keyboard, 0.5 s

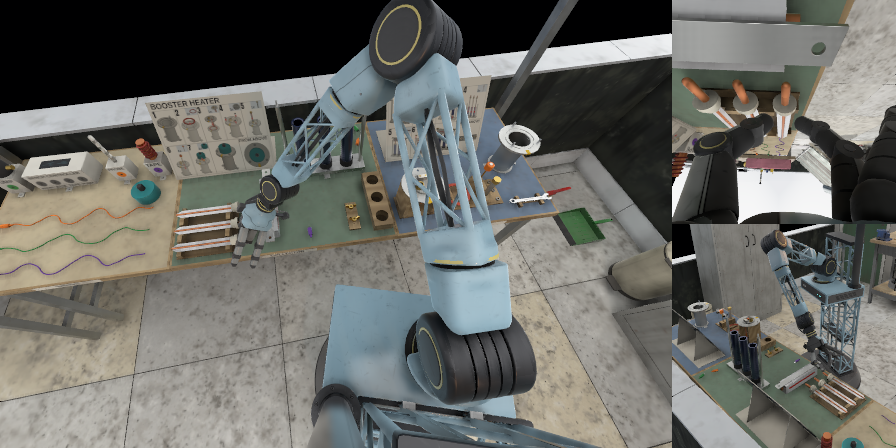R -319 845 427, -59 80 -9, 15 0 -99, 28, tips 0 -27 176, 30 125 157, 0 24 178, -30 124 157. Camera 1688, 0 88 47, 100 0 0

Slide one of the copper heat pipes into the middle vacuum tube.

> d1 f39 w1 q1
